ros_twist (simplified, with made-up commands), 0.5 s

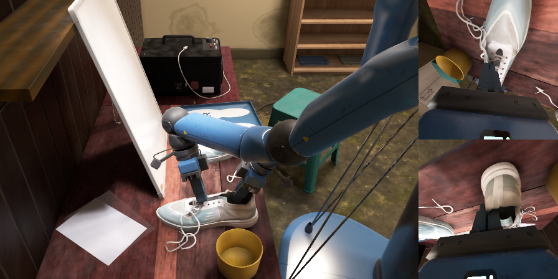R 394 15 57, 42 6 -91, -12 99 1, 8. L 484 79 93, -37 25 -90, 18 -93 -33, 1. Base. Camera 293 772 825, 19 -78 -60, -97 -25 1

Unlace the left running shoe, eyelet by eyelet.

right_twist: {linear: {x: 0.000, y: 0.000, z: 0.000}, angular: {x: 0.00, y: 0.00, z: 0.00}}
right_gripper: {position: 0.000}
left_twist: {linear: {x: 0.000, y: 0.000, z: 0.000}, angular: {x: 0.00, y: 0.00, z: 0.00}}
left_gripper: {position: 0.016}
cmd_vel: {linear: {x: 0.000, y: 0.000}, angular: {z: 0.000}}
